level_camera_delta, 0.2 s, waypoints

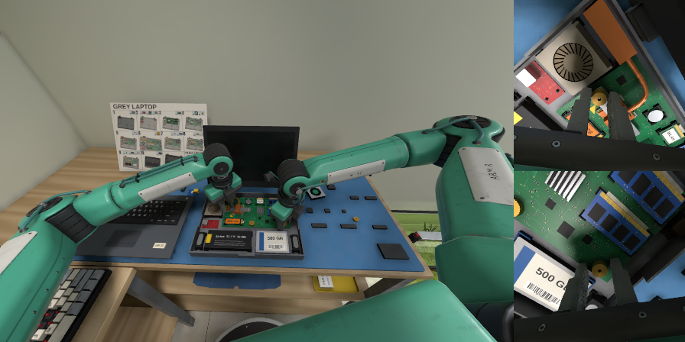R 91 504 311, 0 100 0, 67 0 74, 27. L -105 494 370, 0 100 0, 76 0 65, 20. Base. Camera 1335, 0 66 75, 100 0 0

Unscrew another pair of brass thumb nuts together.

R500500500500559501505 L499500501500559500512 B500500500
